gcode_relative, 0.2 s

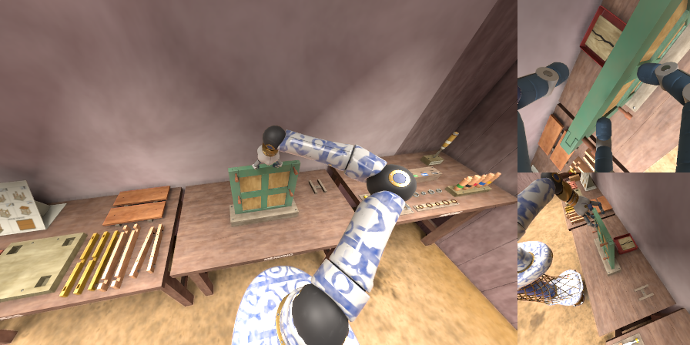R 614 -2 446, 56 -3 -83, -83 4 -56, 72, tips 0 -45 147, 38 22 146, -38 22 146. Base. Head -10 43. Camera 21 136 942, 72 -13 -68, -18 -98 0

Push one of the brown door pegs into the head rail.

G91 G1 X-34.5 Y14.1 Z-4.5 A-0.4 B-2.2 C-1.7 S51.4
M100 (thumb) 0.0 8.4 0.1
M100 (index) -5.3 -3.4 0.1
M100 (middle) 5.3 -3.2 -0.1
